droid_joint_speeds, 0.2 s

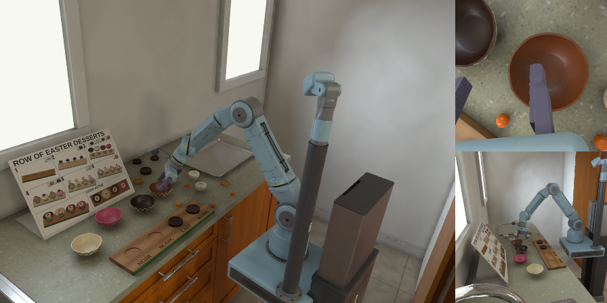R joints -8 31 1 107 54 32 76, 614 165 88, 38 48 -79, 78 -62 0, 65. Torso joints 511. Base. Camera -422 1034 884, 56 -71 -43, -76 -64 7

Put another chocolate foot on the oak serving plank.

[-0.33, 0.34, -0.65, -0.68, -0.46, 0.13, 1.03, 0.10, 0.000, 0.000, 0.000, 0.00]
